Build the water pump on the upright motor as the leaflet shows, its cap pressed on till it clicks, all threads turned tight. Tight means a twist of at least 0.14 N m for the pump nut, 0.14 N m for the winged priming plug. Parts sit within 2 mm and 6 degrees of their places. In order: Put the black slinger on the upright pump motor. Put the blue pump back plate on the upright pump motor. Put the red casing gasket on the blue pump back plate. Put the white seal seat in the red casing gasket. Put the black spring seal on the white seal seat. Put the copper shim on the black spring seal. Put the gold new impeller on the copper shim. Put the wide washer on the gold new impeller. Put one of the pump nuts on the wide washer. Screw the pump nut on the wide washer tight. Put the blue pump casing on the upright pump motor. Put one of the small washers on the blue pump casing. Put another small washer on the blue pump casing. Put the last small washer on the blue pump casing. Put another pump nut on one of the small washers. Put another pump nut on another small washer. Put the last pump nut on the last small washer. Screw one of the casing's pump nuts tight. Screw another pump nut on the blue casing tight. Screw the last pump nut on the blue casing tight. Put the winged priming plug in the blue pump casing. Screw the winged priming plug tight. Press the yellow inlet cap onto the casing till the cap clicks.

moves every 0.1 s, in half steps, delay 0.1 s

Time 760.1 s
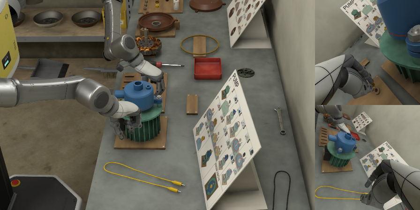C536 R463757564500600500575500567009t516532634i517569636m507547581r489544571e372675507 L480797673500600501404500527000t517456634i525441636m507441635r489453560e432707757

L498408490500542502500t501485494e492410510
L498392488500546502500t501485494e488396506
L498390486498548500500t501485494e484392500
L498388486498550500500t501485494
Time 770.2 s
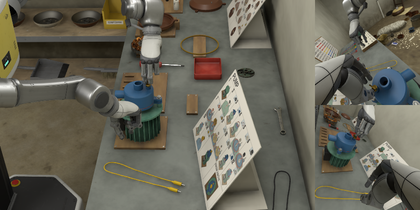C536 R463757564500600500575500567009t516532634i517569636m507547581r489544571e372675507 L479751633500600500503500600022t515468634i525431635m506430635r489457571e438676730

L496498504
hold
hold
hold
Le508534506
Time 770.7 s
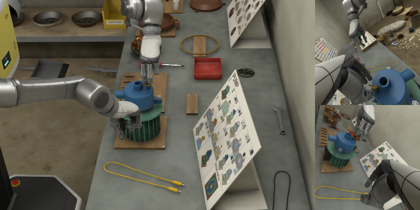C536 R463757564500600500575500567009t516532634i517569636m507547581r489544571e372675507 L479751633500600500503500600022t515468634i525431635m506430635r489457571e438676730

Le510556516
Le510564516
L498500504500482498500t500498500i500503500m500503500e504546520
L500500502502450498500i500501500m500501500
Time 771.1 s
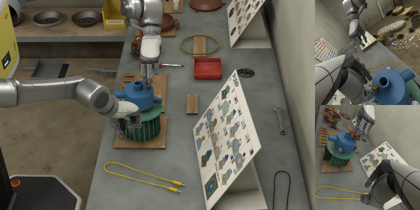C536 R463757564500600500575500567009t516532634i517569636m507547581r489544571e372675507 L479752633500600500498500600021t515468634i525431635m506431635r489457571e440686735

L498498502500428498500t500501500e488462514
L494496502498422498500t500498500i500502500m500502500e488456506
L492498502498420500500t500496499m500503499
L496498502498416500500t500501500i501500500m500501500
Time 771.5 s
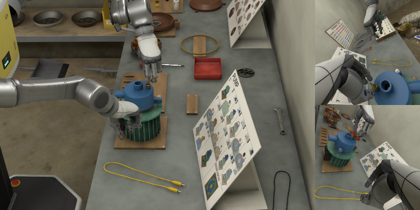C536 R463757564500600500575500567009t516532634i517569636m507547581r489544571e372675507 L479751633500600501453499588018t516467634i525433635m506433635r489457571e438678737

L498500504498410498500t500499501i500501500m500501500
L498500502498406498500t500497499i499503499m500502499e513510458
L496498500500406498500t500501500i500501500m501500500
L494498500502406498500t500501500m500499500
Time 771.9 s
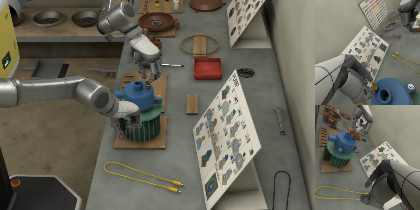C536 R463757564500600500575500567009t516532634i517569636m507547581r489544571e372675507 L479751634500600499406500533013t516464633i525436635m507435634r489457571e440680730

L494498502502406498500t500494499i500502499m500502499r500500499e511492412
L496500502502406500500t501486496i499506498m500506498r500500497
L496500502502408500500t500500501i500499501m500500501r501500500
L494504502504436500500r500500501
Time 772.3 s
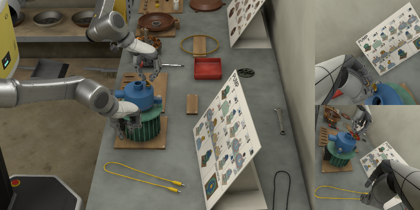C536 R463757564500600500575500567009t516532634i517569636m507547581r489544571e372675507 L478751633500600498403500474002t518457632i525439634m507438633r489456569e442680713

L496510502504472500500r500500502
L498512504e500500482
L498510506t500498500i500502500m500501500e500500490
L496504502t501495500i500506500m500505500e502506494
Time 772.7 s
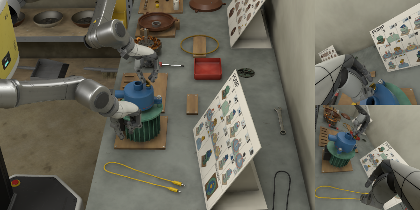C536 R463757564500600500575500567009t516532634i517569636m507547581r489544571e372675507 L478754634500600500411500455014t516465635i526434636m507434636r489457571e442680708

Lt501494500i500507500e502508496
Lt501495500i500507500m500505500
Lt501495500i500502499m500506500
Lt501495500
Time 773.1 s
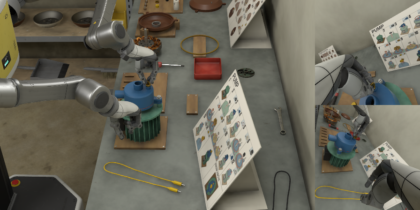C536 R463757564500600500575500567009t516532634i517569636m507547581r489544571e372675507 L478754633501600500411501455002t517459635i526440637m507441636r489457571e442681708

Lt500495498i499507498m500502499
Lt501488495i498511497m500504496r500500497
L498498502500504500500t502481491i497515495m499508494
L498498502500536500500t502481492i496513495m499509495r500500497
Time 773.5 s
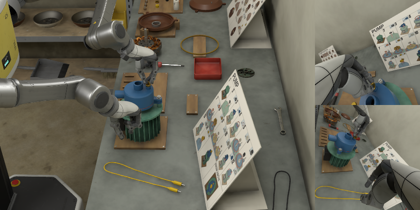C536 R463757564500600500575500567009t516532634i517569636m507547581r489544571e372675507 L478754633500600500411501455000t517457634i527441636m507441635r489456570e442681708

L498498502500576500500t502481492r500500497e499502568
L500498504500600500500t502481493r500500497
L500498504500608500500t502481493i497513495r500500497e490504596
L500498502498608500500t502481492r500499497
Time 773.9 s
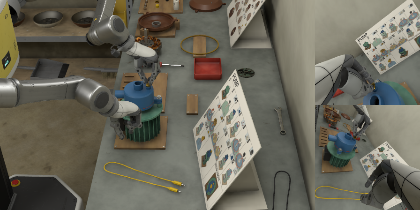C536 R463757564500600500575500567009t516532634i517569636m507547581r489544571e372675507 L478754633500600501400500509000t517457634i526441636m506442635r489456566e441681725

L498498502498608502500t502481492r500499497
L498498502498602502500t502481492r500499497e487490550
L498500502498594502500t501481492r500499497e488466516
L498498502498584500500t501481492
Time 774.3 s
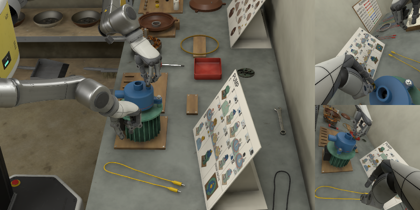C536 R463757564500600500575500567009t516532634i517569636m507547581r489544571e372675507 L479754633500600501440499580000t517457634i526442636m506442635r489455562e438678735

L500498502498576500500t501481493r500499499
L500498502498570500500t501481492r500499499e510530492
L500498500500572500500t501481492e522594498
L500498502502588500500t501480492
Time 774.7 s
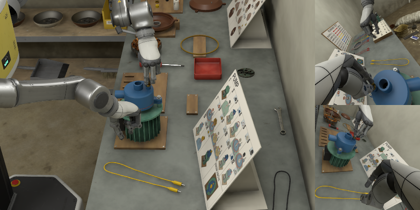C536 R463757564500600500575500567009t516532634i517569636m507547581r489544571e372675507 L479754633501600501490500600000t517458634i526443636m506443635r489454560e439683734

L500498502500602502500t501480493i497511496m500507497
L498498500500608502500t501481492
L498498500502608502500t501481492m499508496
L496498500502608502500t501481493i497513495e510524366
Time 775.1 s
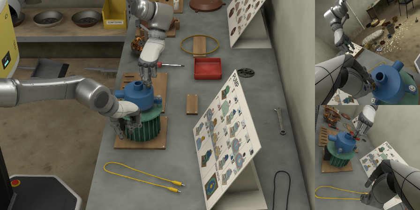C536 R463757564500600500575500567009t516532634i517569636m507547581r489544571e372675507 L479754633502600500553500585000t517457634i526442636m507442635r489454560e444699720

L496498500502596502500t501488496i498509497m499505497
L496498500502556502500t500497499i499502499m501501499
Lt500500499i499499500m501500500
Lt500500499m501499500
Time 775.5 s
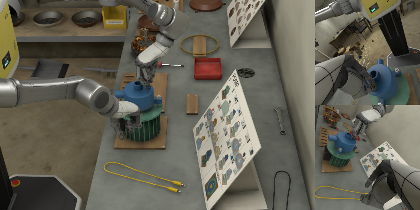C536 R463757564500600500575500567009t516532634i517569636m507547581r489544571e372675507 L479754632500600499589501545000t517458634i527441636m507442635r489454560e444700704

Lt500500499i500499500m500499500
Li500499500m500498500
Lt500503500i500496500m500496500
Lt499506500i499493499m500494500r500502504
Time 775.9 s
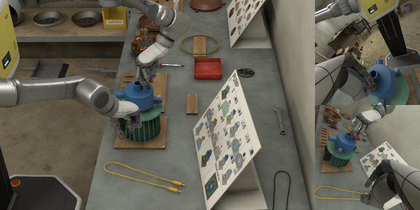C536 R463757564500600500575500567009t516532634i517569636m507547581r489544571e372675507 L479754632500600500589500545005t517460634i526439637m507439635r489454560e444700704

Lt499507501i499495499r500501506
L498498504500502500500t499503500r500501506
L498494504500500500500i500498500m499498500r500501506
L496486502500494498500t500499500i500499500r500501505
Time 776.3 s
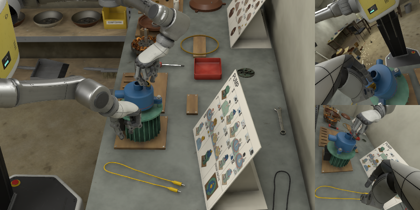C536 R463757564500600500575500567009t516532634i517569636m507547581r489544571e372675507 L479754632500600500589500545015t516465634i525434635m507435635r489455566e444700703

L496480504500478498500t500502500i500497500m500497500r500501504
L498484504500446500500t499503500i500497500m500497500
L500494506500420500500m500497500e497490588
L498498506498408500500
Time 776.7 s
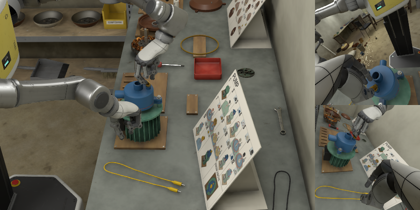C536 R463757564500600500575500567009t516532634i517569636m507547581r489544571e372675507 L479752633501600502569498573020t516468634i525431635m507431635r489457571e444698715

L498498506496406500500e488470594
L498498504496406500500
L496496502496416498500
L494496502496450498500
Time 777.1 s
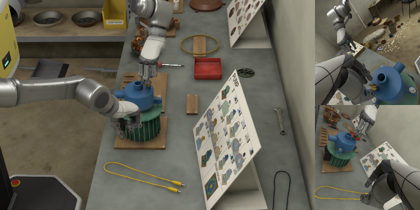C536 R463757564500600500575500566009t516532634i517569636m507547581r489544571e372675507 L479752633500600501516499599021t516468634i525431635m507430635r489457571e441689732

hold
hold
hold
hold
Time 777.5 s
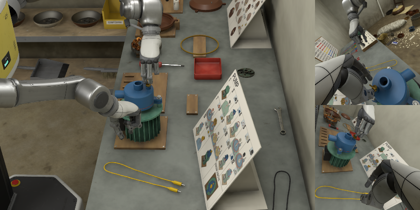C536 R463757564500600500575500567009t516532634i517569636m507547581r489544571e372675507 L479751633501600500502500600021t516468634i525431635m507430635r489457571e440687734

L496490502500500500500t500501500i500499500m500499500
L496486502t500502500i500498500m500498500
L496494502
L498508502500500502500
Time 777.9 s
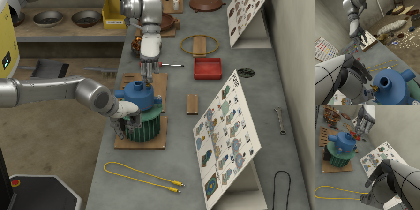C536 R463757564500600500575500567009t516532634i517569636m507547581r489544571e372675507 L479750633501600500502500600024t515469634i525429635m507429635r489457571e440687734

L498510502
hold
hold
hold
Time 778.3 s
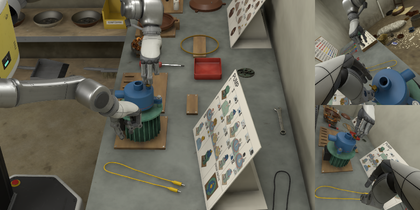C536 R463757564500600500575500567009t516532634i517569636m507547581r489544571e372675507 L479752633500600500502500600025t515470634i525429636m507428635r489457571e440688734

L498498504500468500500t500497500i500504500m500503500e492466506
L500500504500436500500t501496500i500505500m500505500
L496498504500422498500i500505500e486446508
L492498504500422498500i500501500m500501500e496496512
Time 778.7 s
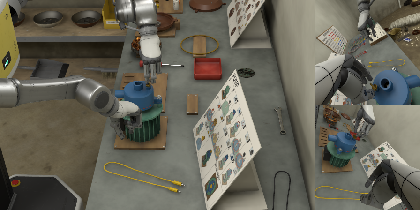C536 R463757564500600500575500567009t516532634i517569636m507547581r489544571e372675507 L479752634499600501466499594017t516466634i525433636m507432635r489457571e438678736

L492498502498420498500t500502500i500501500e504526508
L496500502498414498500t500499500m500501500e508528494
L496500502498408498500t500494499i500504499m500504499
L496496500500406498500t501486496i499507497m500507497r500500497
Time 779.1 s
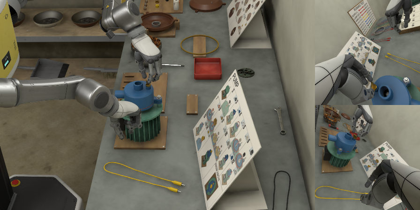C536 R463757564500600500575500567009t516532634i517569636m507547581r489544571e372675507 L478752634499600500413499550012t516463633i525436635m507435635r489457571e439683735

L496496500500406498500t500501500i500499500m500500501r500500501e515498432
L496496500500406498500t499504501m500498501r500500501
L496498500502406498500
L494498500502406500500e506490402
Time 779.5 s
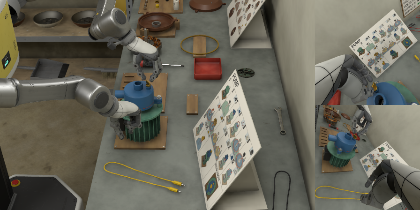C536 R463757564500600500575500567009t516532634i517569636m507547581r489544571e372675507 L478752634500600499400499493014t516464634i525434635m507434635r489457571e442682720

L494500500502416500500t500501501e501482408
L496506502504450500500
L496510504
L498510504
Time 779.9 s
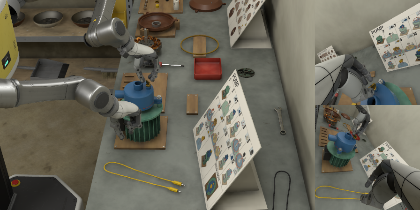C536 R463757564500600500575500567009t516532634i517569636m507547581r489544571e372675507 L478753633499600500411499455015t516465635i525434635m507434635r489457571e442680709

L498508504t501497500i500502500m500502500
Lt501494500i500505500m500504500
Lm500504500
Lt501495500i500505500m500505500
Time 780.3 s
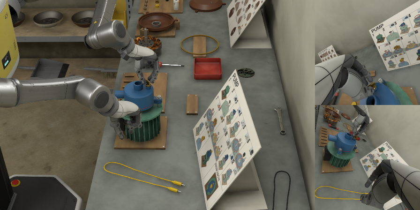C536 R463757564500600500575500567009t516532634i517569636m507547581r489544571e372675507 L478754634499600500410500455006t517460635i525438635m507438635r489457571e442681709

Lt501495500i500505500m500505500
Lt501495500i500503500m500505500
L498498502500512500500t500499499m500500499
L498500502498552500500t501491497i499505498m500503498r500500499
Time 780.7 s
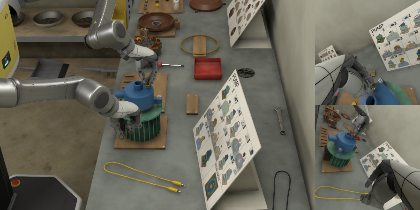C536 R463757564500600500575500567009t516532634i517569636m507547581r489544571e372675507 L478754633499600500407500462002t517458635i526439636m507441635r489457571e442681709

L498500502498588500500t502484493i498509496m499506496r500500497e497502580
L498498504498604500500t502480492i498511495m499509496
L500498504498608500500t502481492r500500497e489510590
L500498502498610500500t502482493i497511496r500500497
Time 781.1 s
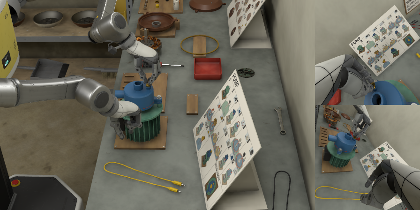C536 R463757564500600500575500567009t516532634i517569636m507547581r489544571e372675507 L478755634499600501403499526000t517456634i526440635m506442634r489457568e441682727

L498496502498606500500t502482493r500500497e485498564
L498498502496598500500t501482493r500500497
L498498500496590500500t501482493r500499497e488460506
L498498502498582500500t501482493r500499497
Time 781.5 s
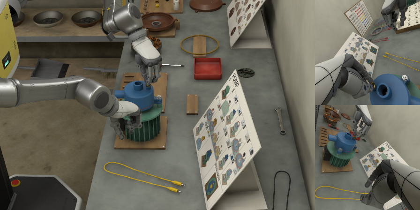C536 R463757564500600500575500566009t516532634i517569636m507547581r489544571e372675507 L479755633500600501451499587000t518456634i525440636m506442634r489456564e438678735

L500496500498576500500t501482493m500507497r500499497e504500486
L500496498498572500500t501482493r500499498e518572500
L500498500500582500500t501481493r500499498e526616492
L498498502500596502500t501481492m500506497r500498499
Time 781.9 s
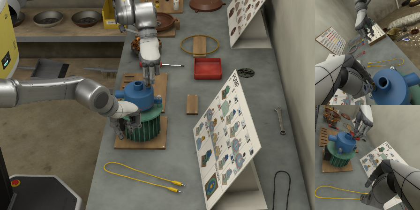C536 R463757564500600500575500567009t516532634i517569636m507547581r489544571e372675507 L479754633501600501498499600000t517456634i525440636m507443635r489455561e440687734

L498498500500606502500t501481492
L496498498500608502500t501482492i498512495
L496498498500608500500t501482492e516534374
L496496500500608500500t501483494i499510496m499506497
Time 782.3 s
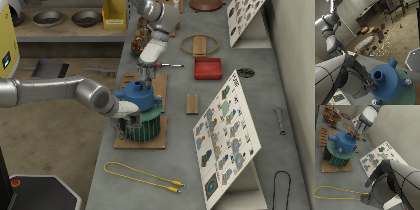C536 R463757564500600500575500567009t516532634i517569636m507547581r489544571e372675507 L479755633500600499575501566000t517456634i525441635m507442635r489453560e444700717

L494496500502578500500t500492498i499504499m500503499
L494496500504536502500t500500501i499500500m500499500
Lt500500499i499499500
Lt500500499i500498500
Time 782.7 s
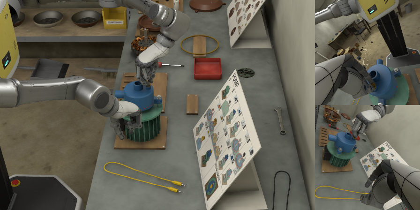C536 R463757564500600500575500567009t516532634i517569636m507547581r489544571e372675507 L478754633499600499589501545002t517459635i525440636m507442635r489453560e444701704

Lm500498500
Lt500500499i500497500m500497500
Lt500503499i500495500m500494500r500501502
Lt499504500i500497500r500502505
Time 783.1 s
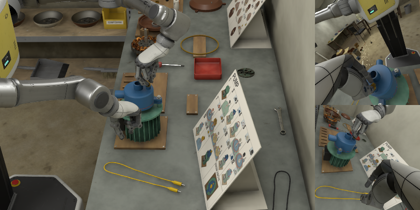C536 R463757564500600500575500566009t516532634i517569636m507547581r489544571e372675507 L478754632499600500589501545009t517462634i525436635m507437635r489454562e444701703

Lt499504500i501498500r500503507
Lm500498501r500502507
L498492504500496498500i501498500r500501505
L498482504500488498500i501497500m500498500r500500503
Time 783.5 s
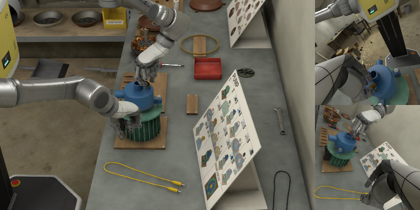C536 R463757564500600500575500567009t516532634i517569636m507547581r489544571e372675507 L478754632500600500589500546014t516465634i526435635m507435635r489456569e444701704

L498480504500464500500t499504500i500495500m500496500r500500502e501484536
L498488504500432500500e499488576
L500496506500412500500e494490600
L498498506498406500500
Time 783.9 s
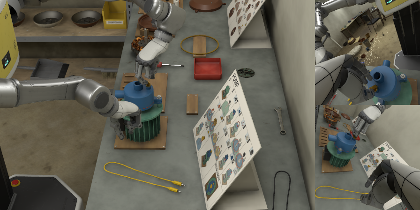C536 R463757564500600500575500567009t516532634i517569636m507547581r489544571e372674507 L479752633500600502555499583022t515468634i526430635m507431635r489456571e444697718

L498500506496404500500e485466590
L498498504498406498500
L496496504498432498500i500501500
L494496502496470498500
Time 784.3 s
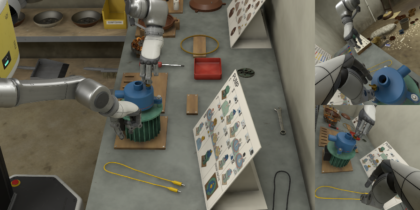C536 R463757564500600500575500566009t516532634i517569636m507547581r489544571e372675507 L479751633500600501503499600022t515469634i526430635m507431635r489456571e440688733

hold
L500502502498500500500
L498500502
Li500501500m500501500
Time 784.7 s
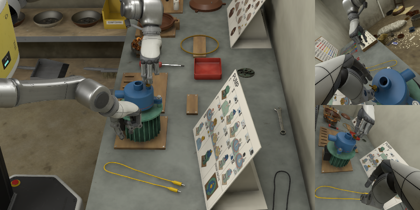C536 R463757564500600500575500567009t516532634i517569636m507547581r489544571e372675507 L479752633500600500502500600022t515469634i526431635m507431635r489456571e440688734

L498498504500476500500t500497500i500503500m500503500
L500500504500444500500i500502499m500502499
L496498504500424498500t500500501i500501500m500501500
L492498504500422498500t500498500i500501500m500501500e492478510
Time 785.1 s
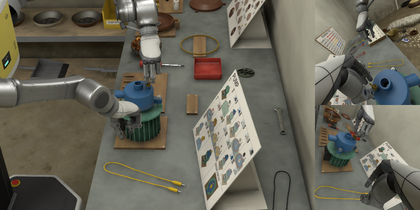C536 R463757564500600500575500567009t516532634i517569636m507547581r489544571e372675507 L479752634500600501469499595017t516467634i526433635m507433635r489456571e438680736

L492498502498422500500t500495499i500502500m500503500e502518506
L498498502498414500500t500498500i500501500m500501500
L498498502498408498500
L496498500500406498500
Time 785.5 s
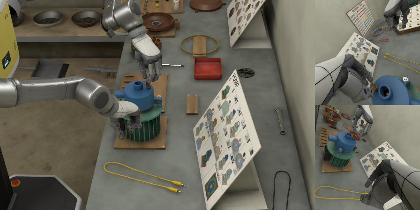C536 R463757564500600500575500567009t516532634i517569636m507547581r489544571e372675507 L479752634499600500420499560014t516465634i526434635m507434635r489456571e439683736

L496498500500406498500e515500436
L496498500502406498500
L496498502502406498500
L494498502502406500500e508494404
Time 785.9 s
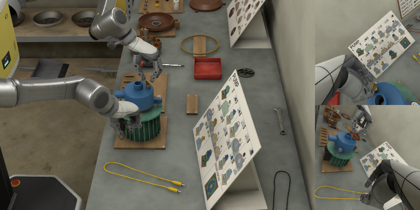C536 R463757564500600500575500567009t516532634i517569636m507547581r489544571e372675507 L478752634500600498401499487015t516465634i526434635m507434635r489456571e442683722

L496498502504412500500e502484402
L496504500504444500500
L496510500
L496512504502496500500
